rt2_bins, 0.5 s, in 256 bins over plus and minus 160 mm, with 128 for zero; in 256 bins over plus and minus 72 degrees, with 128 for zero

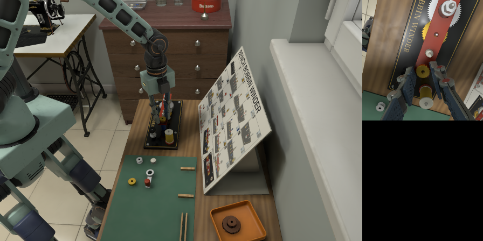R 343 330 878, 0 0 -100, 53 85 0, 29. Base. Camera 766 -279 1512, -37 65 -67, 89 46 -4

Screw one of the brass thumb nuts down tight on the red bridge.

0 128 128 128 128 128 233 201 128 128 128
